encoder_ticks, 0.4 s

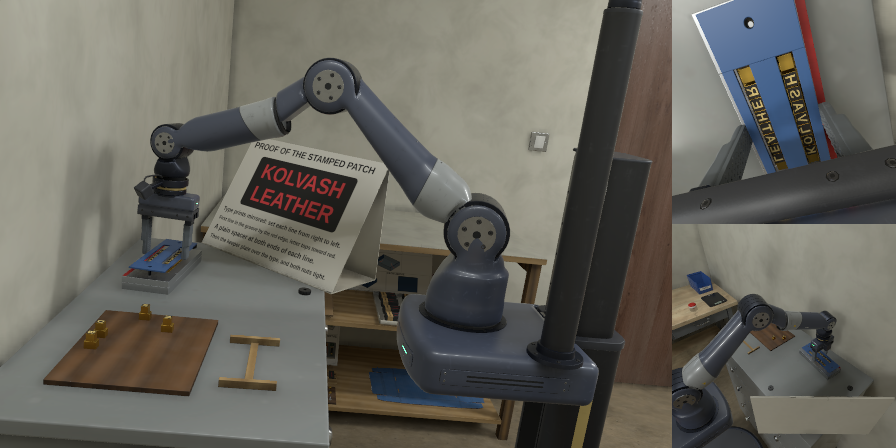R joints 13 57 52 1 69 -98, 661 -128 1001, 2 1 -100, 100 -8 2, 69. Torso joints 587. Base. Camera 377 1059 1379, -5 -97 -23, -99 2 11
2191,2695,2638,2058,2839,933,69,587,0,0,2048

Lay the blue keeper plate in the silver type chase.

2190,2701,2636,2052,2839,936,58,587,0,0,2048
